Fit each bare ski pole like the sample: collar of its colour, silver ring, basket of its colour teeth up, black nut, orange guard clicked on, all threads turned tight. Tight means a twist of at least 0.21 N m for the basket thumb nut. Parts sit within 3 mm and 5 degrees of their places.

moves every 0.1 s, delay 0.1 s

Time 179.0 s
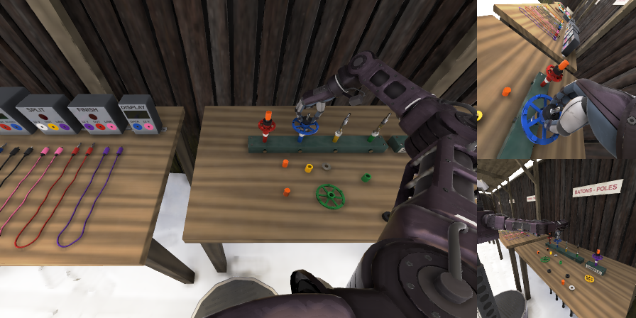C551 R557600377500600500404500526024t512517604i520555605m505552604r491536547l482535542e588555308

R492500500t501492500m500514501r500498505l500499502
R492500500t502494500r500499504l500498505
R492500500i500503500r500499506l500499503
R492500496r500499504
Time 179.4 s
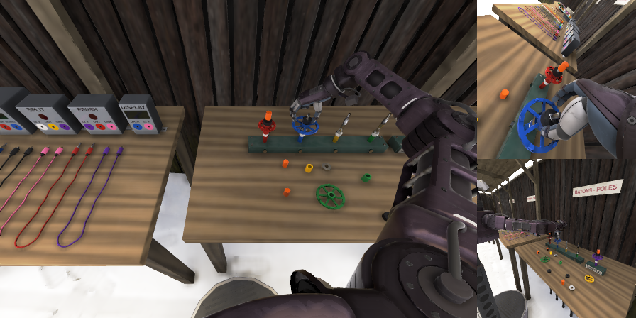C551 R555601377500600500404500526048t512506604i520566606m505567605r492535550l482534545e587556308

R491500492t502503500r500499504l501500501
R489500492t503506500r500500502
R486499495t503509500l500500501
R485500501t502511500r500500501l500500501
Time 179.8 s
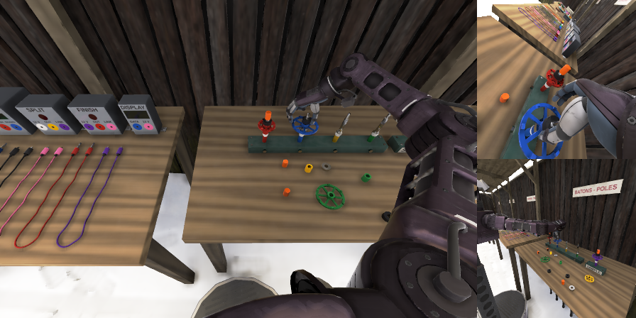C551 R552601375500600500404500526054t512501604i520568605m505568605r492534555l482533547e588556307

R486500506t499512500l500500501
R491499510t496513500l500500501
R496499513t493510500l500500501
R502500513t491506500l500500501
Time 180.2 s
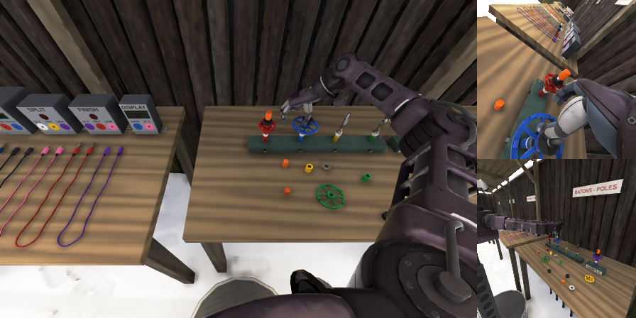C551 R547601377500600500404500527045t520510604i520568605m505568605r492534556l482533548e586556310

R506501511t491501500
R511501507t492497500l501500501
R512500502t494494500
R512500497t497491500
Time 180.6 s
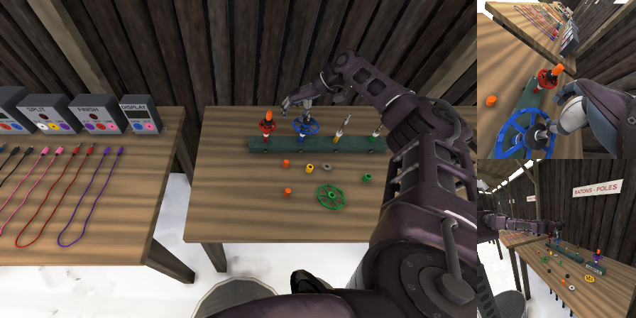C551 R549601381500600500404500526036t511519604i520568605m505568605r492534556l482533549e583556312

R510499493t500491500
R508500489t502490501
R504500486t505490501
R498499486t508492501
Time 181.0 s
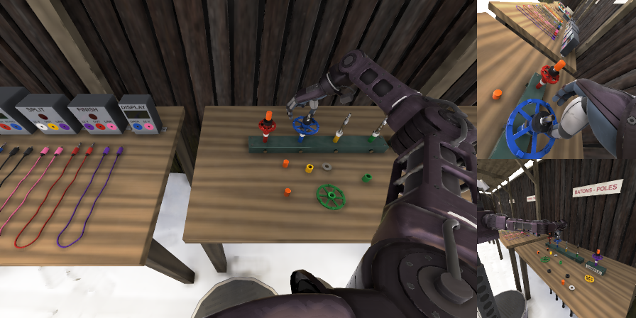C551 R553601380500600500404500526042t506514603i520568605m505568605r492534556l482533549e585556310

R493498487t510496501
R488499490t511501501
R486499494t509505501
R485499500t507509501
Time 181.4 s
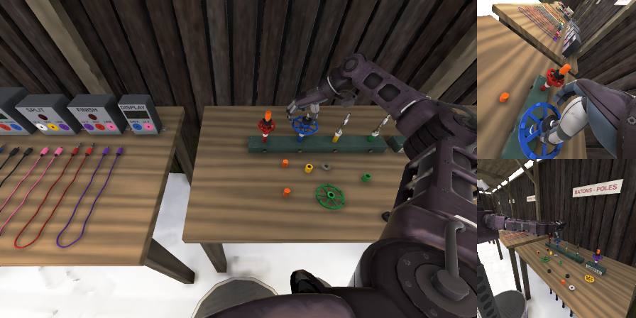C551 R552601376500600500403500526055t509500604i520568605m505568605r492534556l482533549e588556307

R487499505t503511500
R490499510t500513500
R494499512t496513500
R500499513t494511500
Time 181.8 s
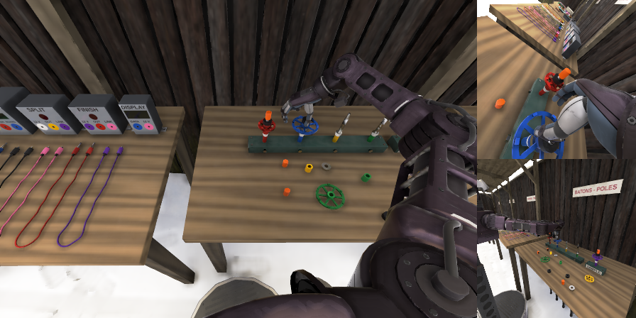C551 R548601377500600500404500527051t523504604i520568605m505568605r492534556l482533549e586557310

R505501512t489506500
R510501508t489500500
R513501503t488495500
R513500498t491491500
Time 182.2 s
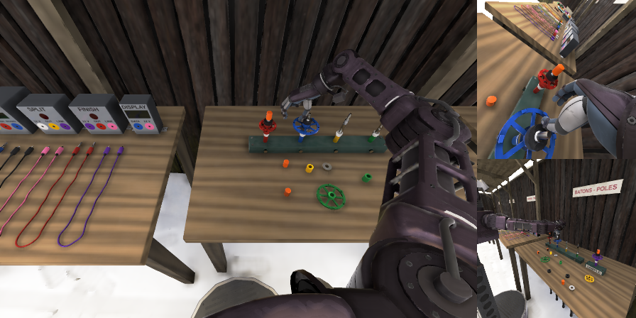C551 R549601381500600500404500527035t517520604i520568605m505568605r492534556l482533549e583557313

R512500493t494488501
R508500489t499486501
R504500486t502487501e513496491
R498499486t506490501
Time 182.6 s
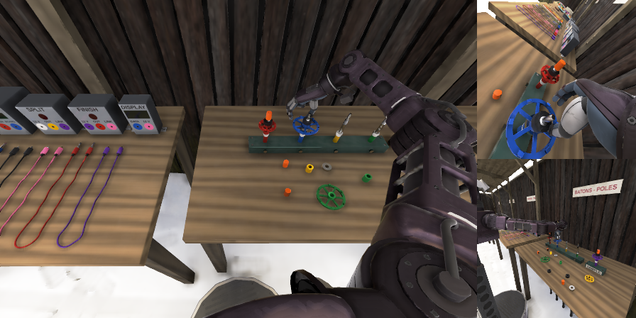C551 R553601380500600500404500526042t504514603i520568605m505568605r492534556l482533549e585557310

R494499487t509494501
R494499491t511499501
Rt511504501
R497498498t509507501
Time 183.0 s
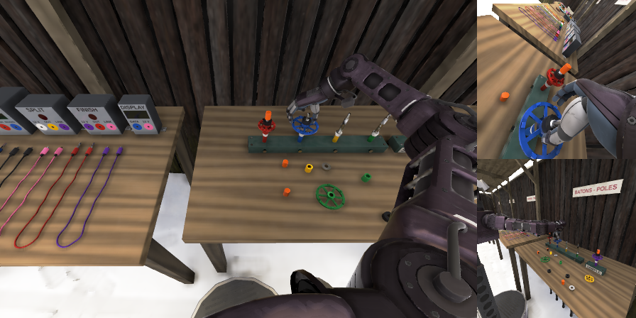C551 R552601376500600500403500526055t508500604i520568605m505568605r492534556l482533549e588556307

Rt506509500
Rt502508500
Rt500508500
R497500499t498508500
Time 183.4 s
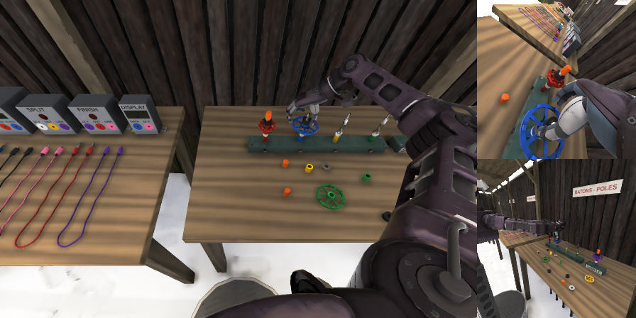C551 R552601375500600500404500526051t518504604i520568605m505568605r492534556l482533549e589556307

R494500499t497508500
R492500499t496509500
R491500499t496510500
R491500500t495511500
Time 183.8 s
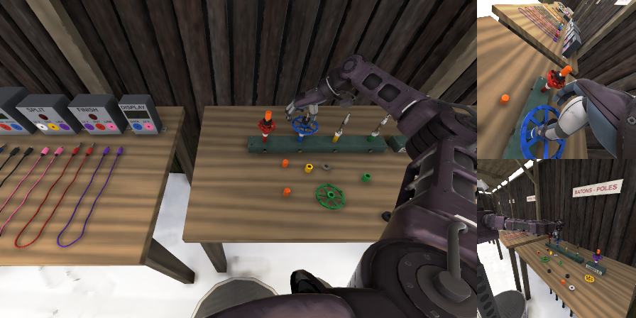C551 R551601375500600500404500526050t517505604i520568605m505568605r492534556l482533549e588556308

R492500502t494511499
R493500504t492509499
R494499505
R495499506t491502499
